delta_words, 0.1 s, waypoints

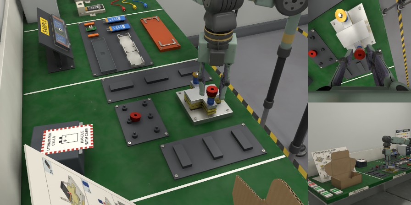R 134 494 628, 0 100 0, 99 0 -13, 37. Base. Camera 589, -2 65 76, 100 3 0

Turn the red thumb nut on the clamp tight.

R near 1 ccw 8 B500500500
